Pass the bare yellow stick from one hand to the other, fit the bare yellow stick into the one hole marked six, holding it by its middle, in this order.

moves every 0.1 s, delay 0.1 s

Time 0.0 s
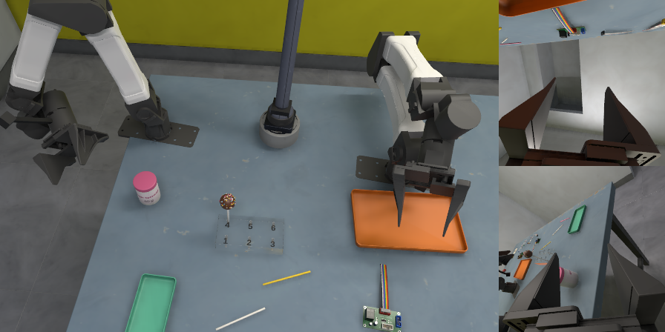C553 R415672371547530417420554473075 L584673343470532410589477462075

hold
R503499498500499502500 L497501499501501500500
R509497496499496505494 L491502498503504500493
R519495491497492510500 L482505496506508500500
R529493486496488514488 L473506494508511499494
R539490482495484519500 L467507493510513499500
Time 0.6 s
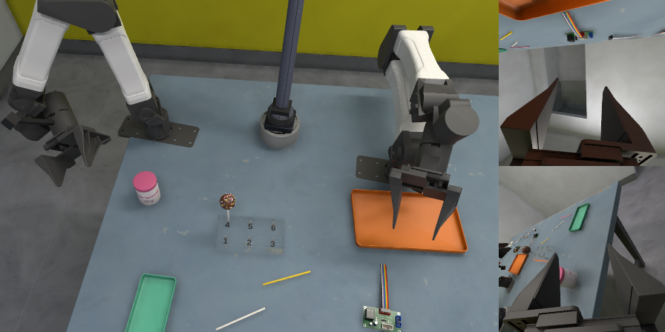C553 R421670368552533421417543464075 L578676342461539416585480451062

R546488479493481522483 L464507493511515498494
R550488477492479523500 L464507493511515497500
R550489477491478522494 L463508492510515497494
R550489478490477521500 L463508492510515496500
R551490478490476520495 L463509493511515495494
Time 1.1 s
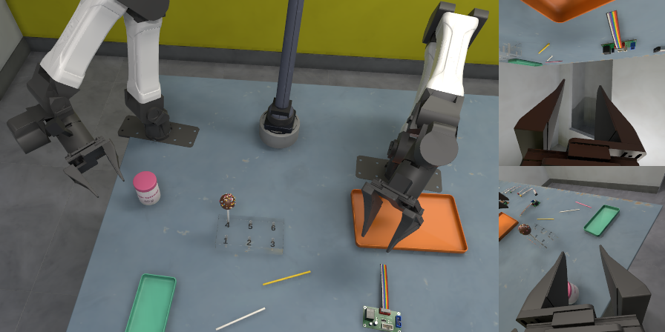C553 R443665358562545435425507434052 L561679338445553435570487430050

R550489478490476520500 L462510493511515494500
R550489476488476521494 L461509493510515493494
R549490476487476519500 L462509493509516493500
R549492476488475518495 L462510493509516492494
R550493476488474518500 L463511493509515491500
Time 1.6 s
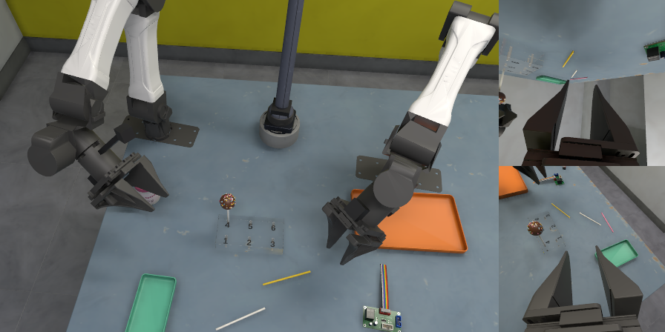C553 R468661348568556453463471412036 L543684335439569462548495413032

R550494477487473517496 L463511494508515491500
R547495479487474515500 L470509495507513492500
R543497481488476513500 L478507497505510493500
R535498485491481511500 L487504499
R525499489494486508500 L493502500501502498497
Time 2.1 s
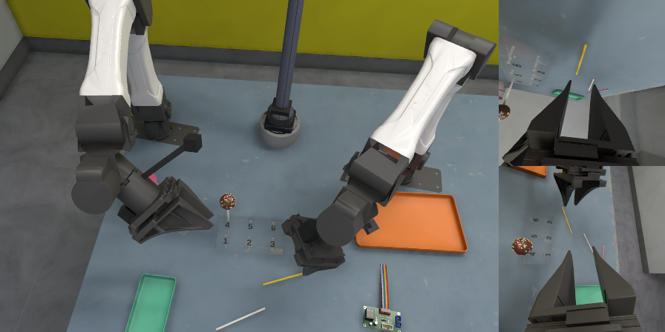C553 R492658336568567471516447416032 L528688332443580483529500404032

R515500494497492504500 L498501500501501499497
R507501497498497502497
R501501499499499501497
hold
hold
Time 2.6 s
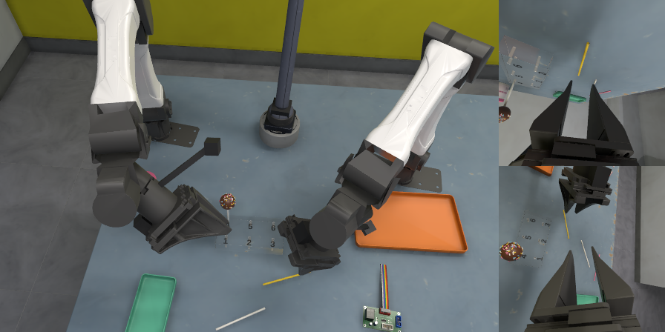C553 R495658335568569474524445420029 L528688332444581484528500404029

R501500500500500500500
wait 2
L500507501
R500500499 L501515502500500501496
L503523502501500501500
L503526503
L503523502
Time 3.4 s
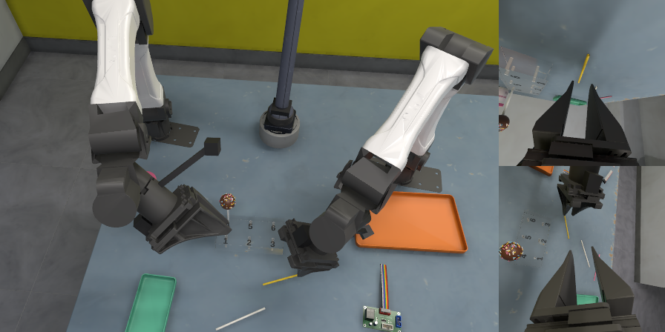C553 R495658335568569474524445420029 L528696332443581484528501404025

L502518501501499500497
L501513500
L501510500
L501507501
hold
L502507500500500499478
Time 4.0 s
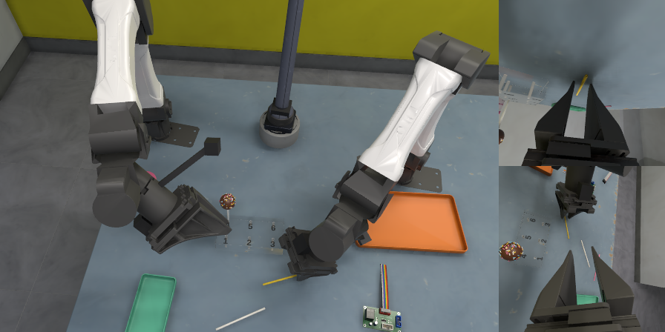C553 R495658335568569474524445420029 L528700333443580484529501404022

hold
hold
hold
hold
hold
R506504499499498501500 L503501501
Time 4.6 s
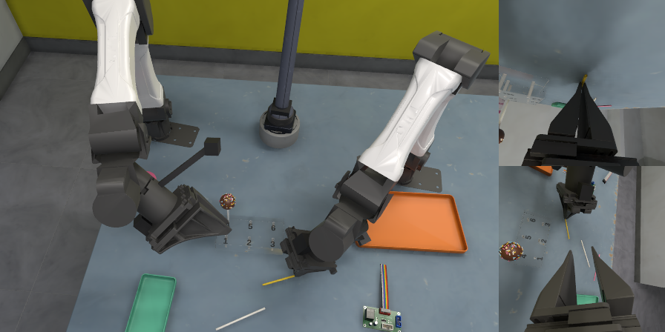C553 R495658335568569474524445420029 L528700333442580484528501404003

R513509500497496501500 L503492501501499499500
R524516500495493502500 L501476502501498502500
R532522501493490504500 L498460502500496506500
R537527502492488505500 L495452505500493511500
R536527502492488504500 L494454509501491513500
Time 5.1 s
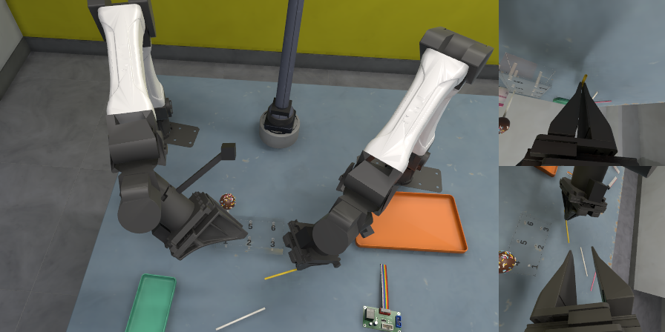C553 R506664335568569476535440428029 L528690334440578483532504405003

R529522502494491503500 L496464509501492512500
R520516501496494502500 L499477507502494509500
R511509501 L500490506
R504505501499498501500
R501503500
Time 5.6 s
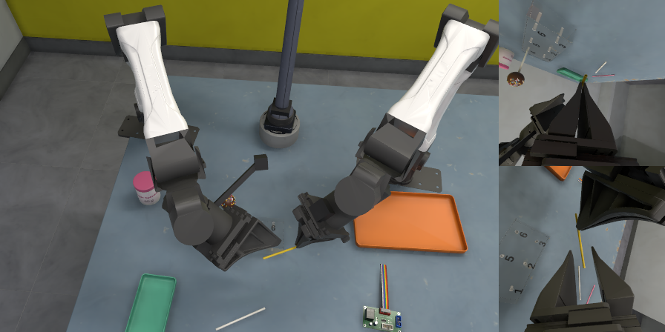C553 R516672336569569478544436437029 L527677337431568478540511409003

hold
L501499501
R503505498
R506510497
R510515494
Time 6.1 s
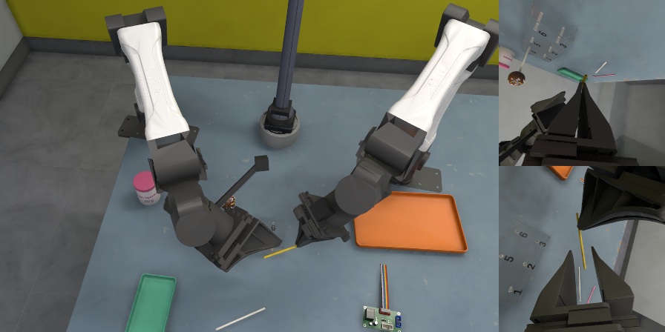C553 R517673336568570478545436438029 L527677337431569478540511409003

R513517494500501500497
R515517495
R514514497500501500497
R512511499
R508508500500500501500
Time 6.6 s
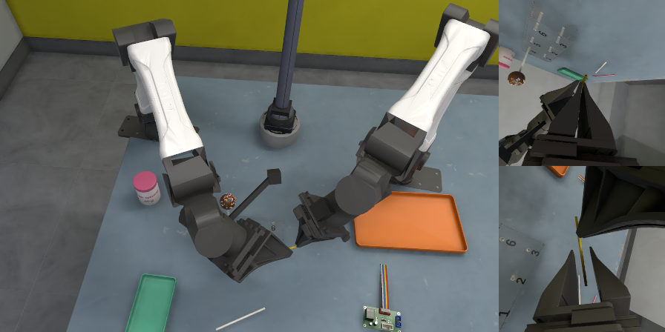C553 R523679334568569478545436438024 L527677337431569478540511409003

R504506500
hold
hold
R501501499500500500476
hold
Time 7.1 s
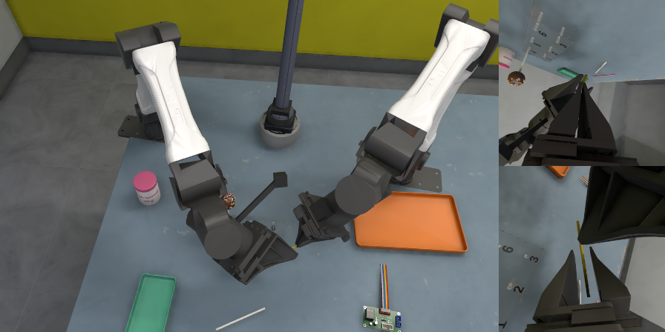C553 R525681334568570478545436438024 L527677337431569478540511409003

hold
hold
hold
hold
L501499500500499500521
hold
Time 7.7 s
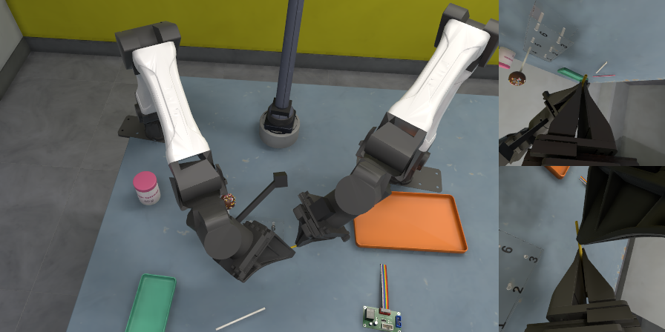C553 R525681334568570478545436438003 L527677338430569479540512409007

L501500499
hold
L504498500500499500507
L508494502
R500501501498500501500 L513489506499501500512
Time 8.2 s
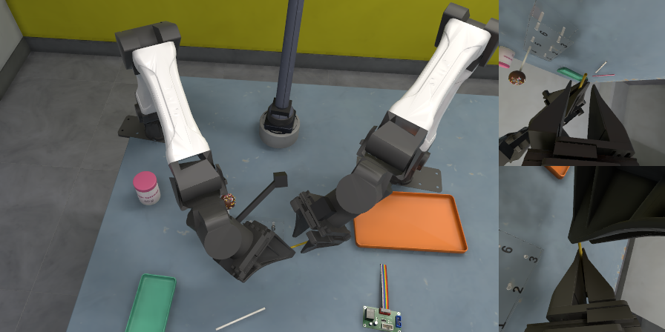C553 R525681334568570478545436438003 L528676338431569478540511409031

R500501502494499502500 L519485511499503500500
R499499506488496505500 L521486517499507499500
R499496510481494508500 L520493524498511498500
R498493512475492511500 L518499528498514497500
R498492514471491515500 L517502531497516497500
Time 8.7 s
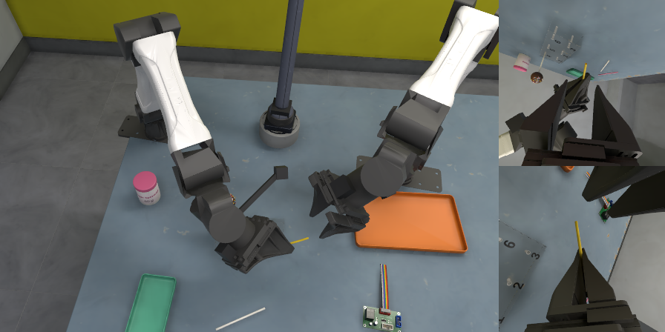C553 R524680337563570466556429458003 L537671347430570485527508404043

R496493515470490518500 L515503530497517497503
R495494517471490521500 L515504529497516497500
R494496517474491523500 L513504524497514497500
R494496517476491525500 L509503519498510498500
R493496517478491527500 L505502512499506499500
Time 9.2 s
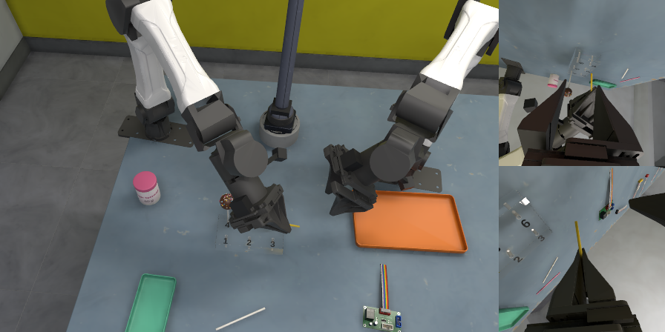C553 R522678345546567442583445502003 L543672359431573499504502400046

R492496518480492529500 L502501506500503500500
R492496518482492530500 L501501503
R492496517486493529500
R494496514490494524500
R496496509493496517500
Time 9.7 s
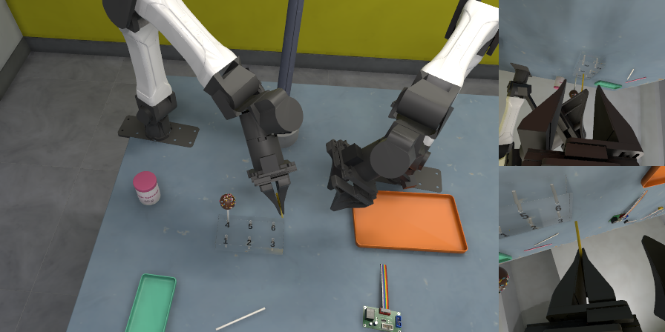C553 R519676353524566429597489523003 L544673360431573500501501400046

R498498505496498510500
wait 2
R500500500
hold
R500503500500500501500
R499507500500500502500
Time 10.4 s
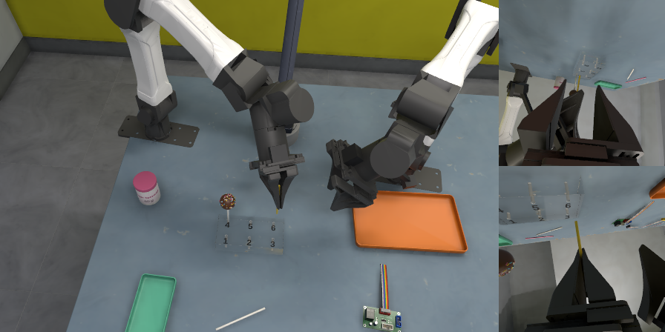C553 R518676355518564426597502526003 L544673360431573500501501400046

R499512500
R498516500500500502500
R498517500
R498512500
R499508500
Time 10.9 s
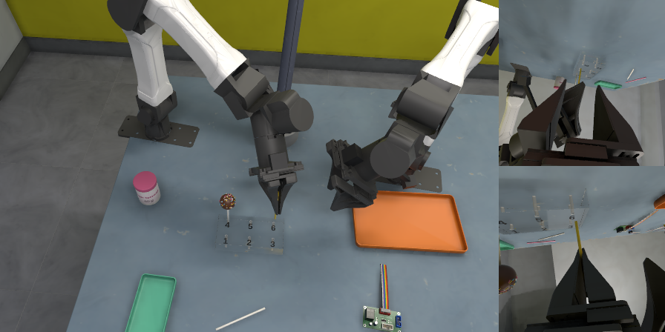C553 R517681354517565426597504525003 L544673360431573500501501400046

R499505499
R499505499
R499503499500500501500
hold
hold
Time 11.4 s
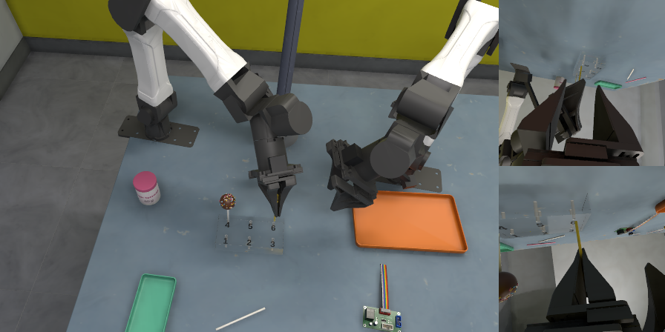C553 R517683354517565426597504526003 L544673360431573500501501400046

hold
R498503499
R497504498
R497506498
R498507499
R499508500
R500508500
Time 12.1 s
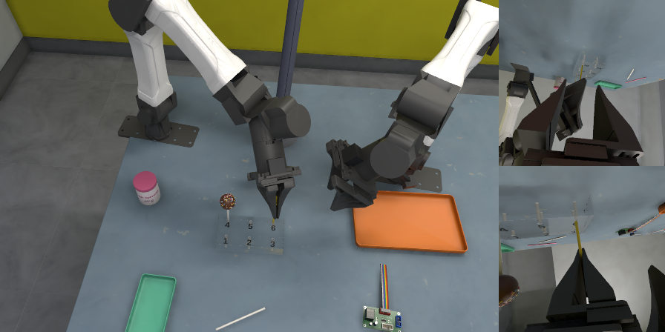C553 R517684353517565426597504525003 L544673360431573500501501400046

hold
R498506500
hold
hold
hold
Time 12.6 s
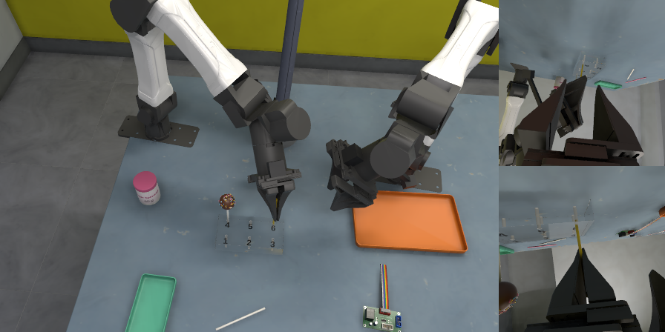C553 R517686353517564425597504525003 L544673360431573500501501400046

hold
hold
hold
R498506500
R498509500
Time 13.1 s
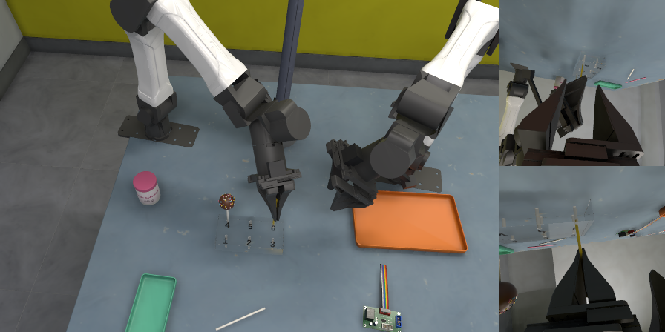C553 R517686353517564425597504525003 L544673360431573500501501400046

R499512501
R499512501
R498512500
R498510500
R499507500
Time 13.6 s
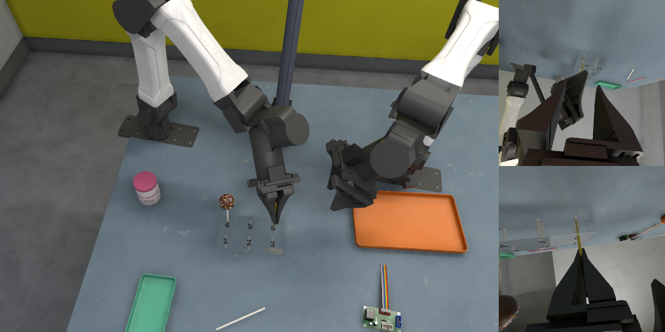C553 R517690353517565425597504525003 L544673360431573500501501400046

hold
hold
R498505501501500501525
hold
hold
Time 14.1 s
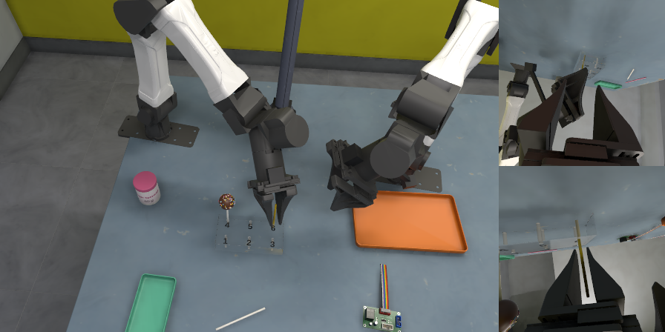C553 R517691353517564425597504525026 L544673360431573500501501400046

hold
R499501503
R498494507
R495483514
R495468523
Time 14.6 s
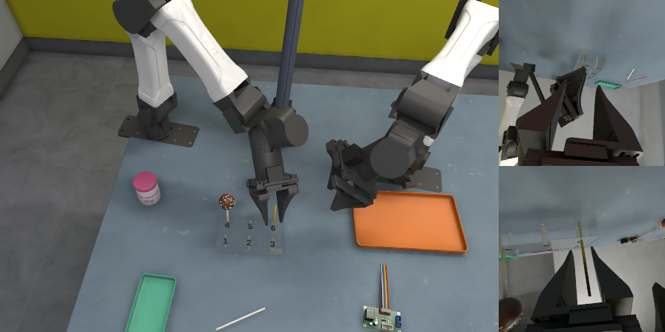C553 R516690355516566426597505525028 L544673360431573500501501400046

R495459528
R495456530
R494463527
R495474520
R496484512
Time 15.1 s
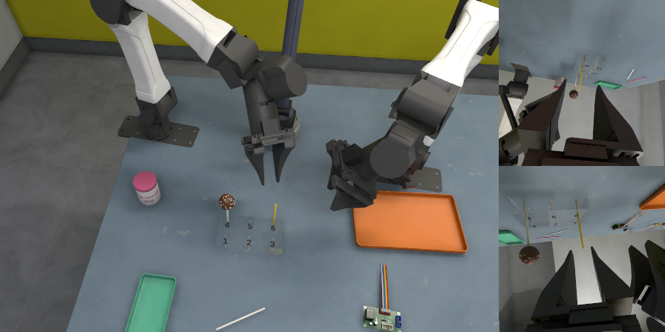C553 R514672368517565426597504526028 L544673360431573500501501400046

hold
R499495502
hold
hold
hold
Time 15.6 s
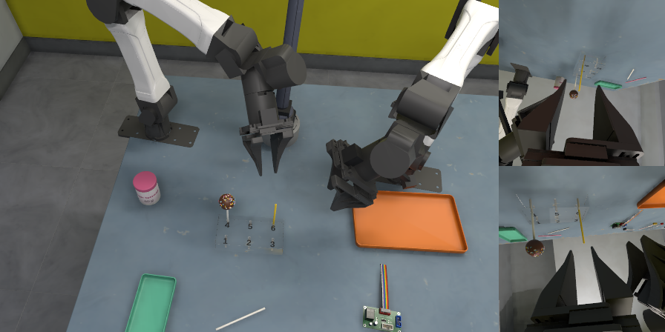C553 R513670371516566426597505526028 L544673360431573500501501400046

hold
hold
hold
hold
hold
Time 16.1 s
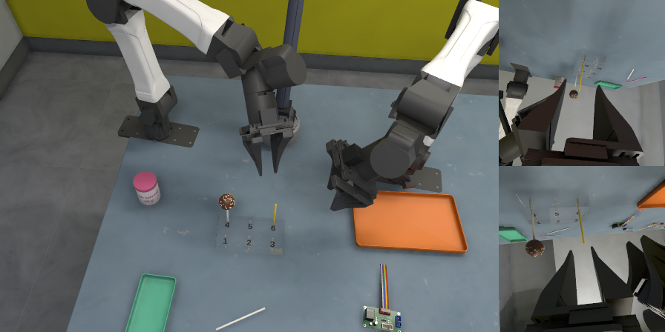C553 R513670371516566426597505526028 L544673360431573500501501400046

done
